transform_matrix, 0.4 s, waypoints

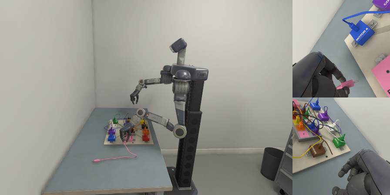R 364 -369 965, -8 12 -99, 82 57 0, 11, tips 15 29 124, 15 66 125, 6 43 74, -10 40 66, -22 39 60. L 457 207 859, 0 26 -96, -100 0 0, 2, tips 15 -34 124, 16 -57 126, 6 -44 65, -10 -42 57, -22 -41 53. Base. Camera 442 1238 1485, -12 -96 -27, -99 11 5
right matrix: -0.569 0.818 -0.077 0.364 0.810 0.575 0.117 -0.369 0.140 0.004 -0.990 0.965; gripper: 0.011; thumb: 0.015 0.029 0.124; index: 0.015 0.066 0.125; middle: 0.006 0.043 0.074; ring: -0.010 0.040 0.066; little: -0.022 0.039 0.060
left matrix: -0.003 -1.000 0.002 0.457 -0.965 0.004 0.264 0.207 -0.264 -0.001 -0.965 0.859; gripper: 0.002; thumb: 0.015 -0.034 0.124; index: 0.016 -0.057 0.126; middle: 0.006 -0.044 0.065; ring: -0.010 -0.042 0.057; little: -0.022 -0.041 0.053
base: 0.000 0.000 0.000

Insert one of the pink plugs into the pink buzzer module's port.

right matrix: -0.570 0.818 -0.077 0.364 0.810 0.575 0.117 -0.368 0.140 0.005 -0.990 0.965; gripper: 0.012; thumb: 0.015 0.028 0.124; middle: 0.007 0.043 0.074; ring: -0.010 0.041 0.066
left matrix: 0.001 -1.000 0.000 0.457 -0.965 -0.001 0.261 0.204 -0.261 0.000 -0.965 0.839; gripper: 0.000; thumb: 0.016 -0.040 0.122; index: 0.017 -0.050 0.123; little: -0.021 -0.041 0.052
base: 0.000 0.001 0.000
